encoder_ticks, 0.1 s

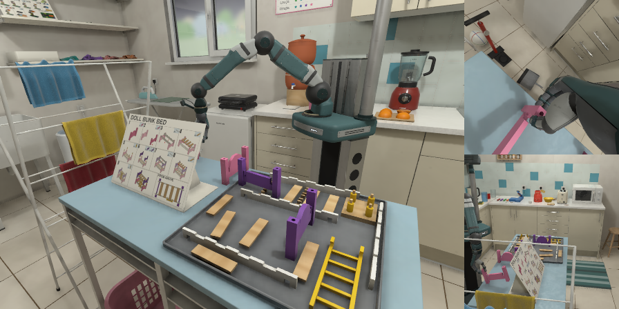R joints 21 43 85 53 123, 618 -190 97, 48 36 -80, -65 -47 -60, 19, tips 16 29 124, 22 63 125, 5 63 124. Torso joints 637. Base. Camera 850 930 462, -32 -87 -37, -93 36 -4
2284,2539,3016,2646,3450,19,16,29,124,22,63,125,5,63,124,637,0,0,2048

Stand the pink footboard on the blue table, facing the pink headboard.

2285,2538,3017,2645,3450,21,16,27,124,22,65,125,5,65,124,637,0,0,2048
